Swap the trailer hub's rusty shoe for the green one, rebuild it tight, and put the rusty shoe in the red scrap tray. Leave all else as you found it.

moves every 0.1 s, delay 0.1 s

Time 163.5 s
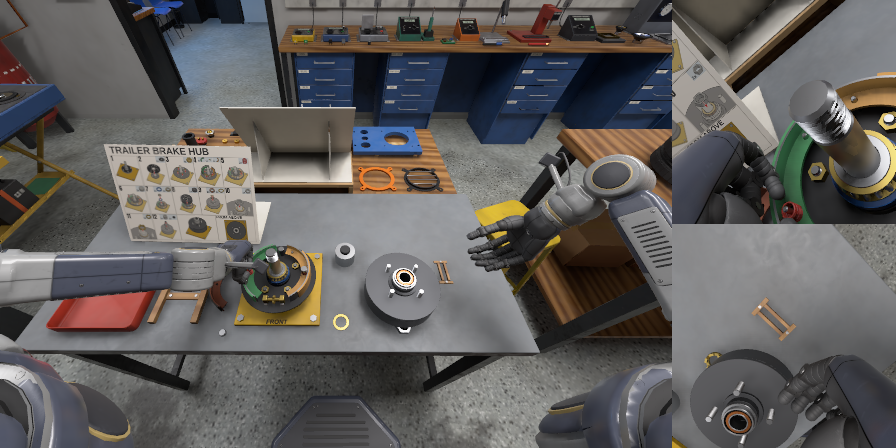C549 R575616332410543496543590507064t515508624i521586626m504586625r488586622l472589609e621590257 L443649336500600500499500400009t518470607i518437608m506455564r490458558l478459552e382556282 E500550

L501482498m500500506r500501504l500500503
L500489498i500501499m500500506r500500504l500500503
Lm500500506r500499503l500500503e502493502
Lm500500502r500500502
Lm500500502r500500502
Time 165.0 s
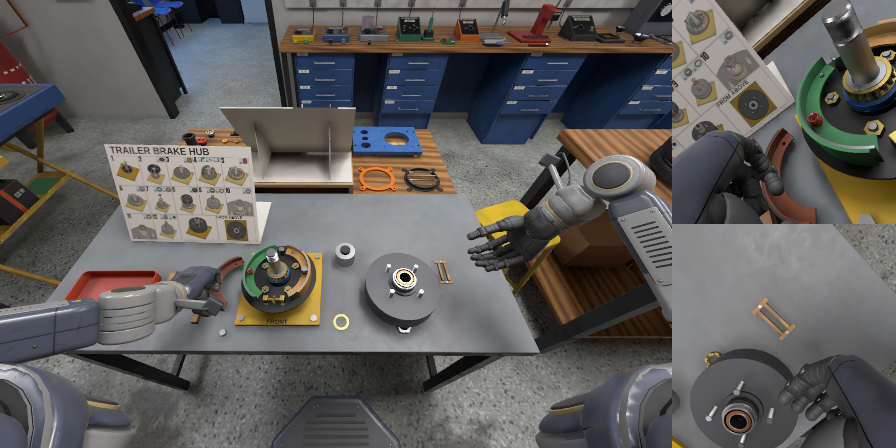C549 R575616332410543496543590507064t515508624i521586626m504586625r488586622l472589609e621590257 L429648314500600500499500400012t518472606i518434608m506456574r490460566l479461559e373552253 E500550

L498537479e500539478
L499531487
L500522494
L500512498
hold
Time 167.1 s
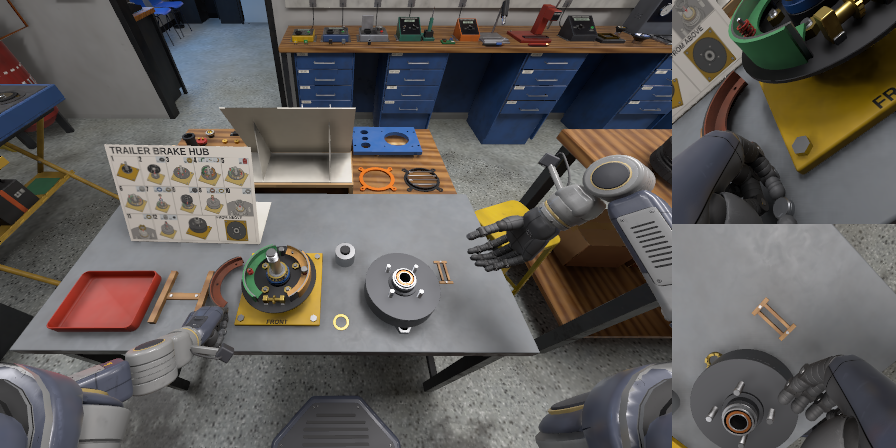C549 R575616332410543496543590507064t515508624i521586626m504586625r488586622l472589609e621590257 L428674304500600500499500400005t518468606i518439608m506456574r490460566l479461559e375582234 E500550

Lt500496497i500504497m500500497r500500497l501500497
Lm500500497r500500497
Lt501494498i501505498m500500497r500500497l501499497
Lt500495499m500500497r500500497
Li501506498m500500497r500500497l500500498
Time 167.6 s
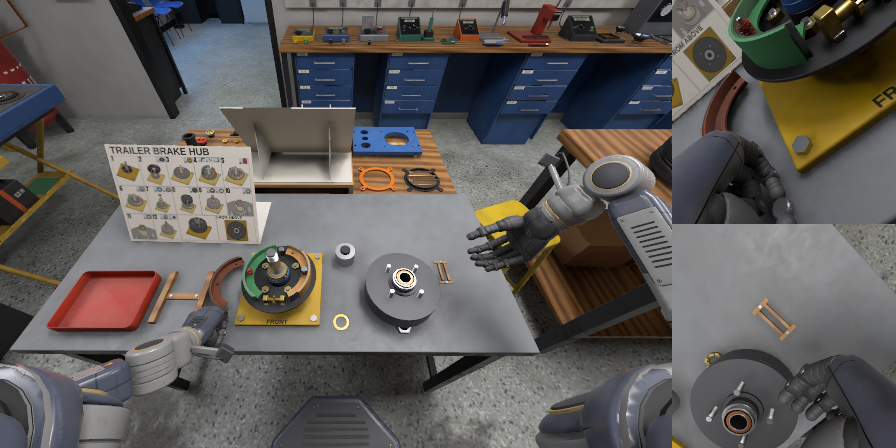C549 R575616332410544496543590507064t515508624i521586626m504586625r488586622l472589609e621590257 L428674304500600500499500400004t518467605i518440607m506456569r490460562l479460555e375582234 E500550

Lm500500497r500500497l500500498
L500498499m500500497l500500498
L500495499m500500497r500499497l500499498
L500491500
L500488499t501495498m500499498l500499498
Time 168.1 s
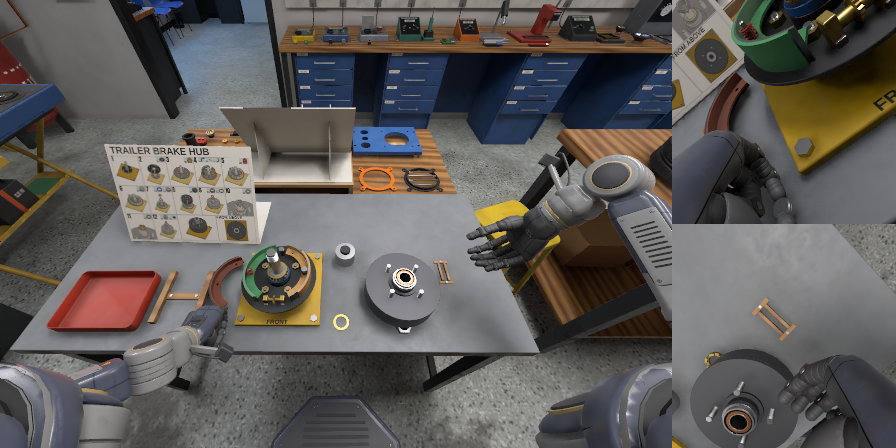C549 R575616332410544496543590507064t515508624i521586626m504586625r488586622l472589609e621590257 L428672304500600500499500400004t518467606i518440607m506456565r490459558l479460553e375581234 E500550

L500487499
L500486499m500499498r500499499l500499499
L500488499
L500494499
Lr499499499
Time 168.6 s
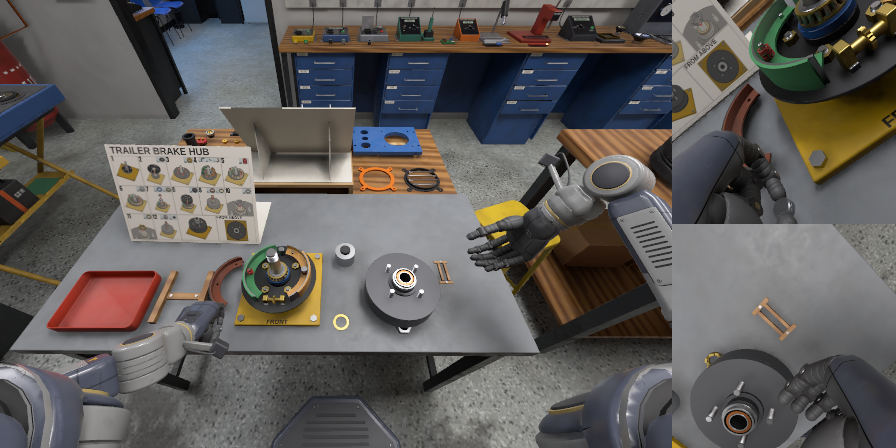C549 R575616332410543496543590507064t515508624i521586626m504586625r488586622l472589609e621590257 L428666304500600500499500400005t518467606i518440607m506455562r490458557l478459551e374576235 E500550

hold
hold
L500489505t500496498r500499500
L500476512i501505498
L500465519t500497499
Re500500500 L502458525e497459533
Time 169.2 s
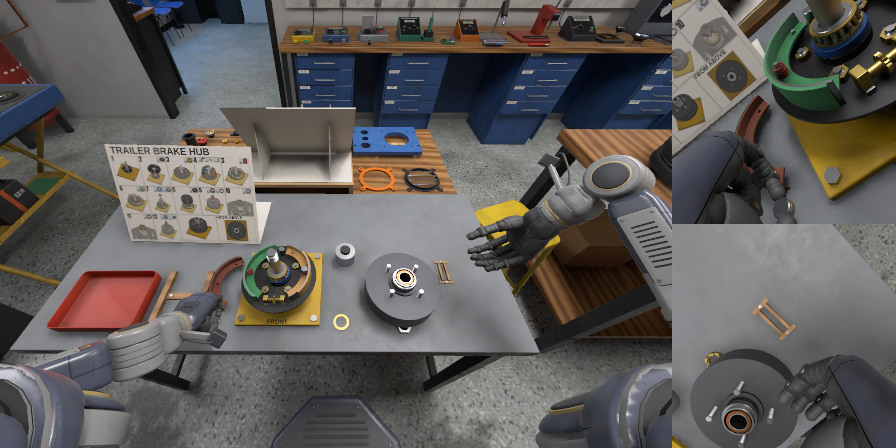C549 R575616332410544496543590507064t515508624i521586626m504586625r488586622l472589609e621590257 L428656310500600500499500400005t518467606i518440608m506455562r490457556l478458551e372567241 E500550

L510460531501499500500m500500501e501464543
L518469536i501504498e505476550
L525482539e509492555
L529493539e512504555
L526501531
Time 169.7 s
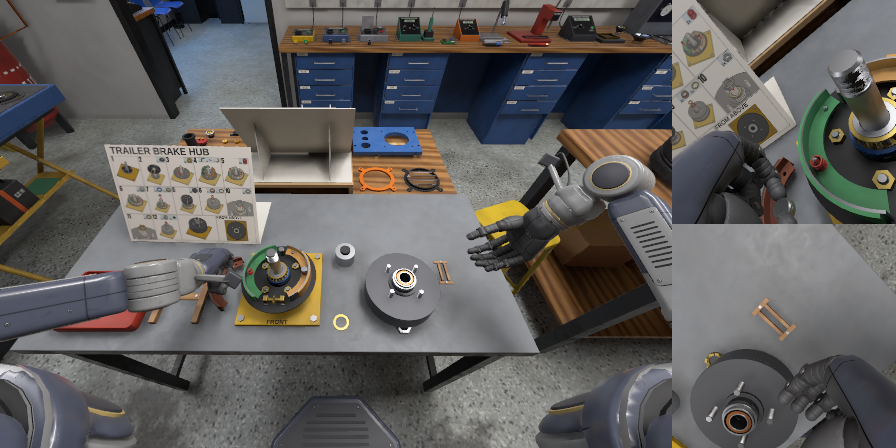C549 R575616332410544496543590507064t515508624i521586626m504586625r488586622l472589609e621590257 L437643328500600500500500400005t518467606i519440608m506455563r490457556l478458551e374556263 E500550

L518504520i500504498r500500501l501500501
L508503509m500500501
hold
L499500499
hold
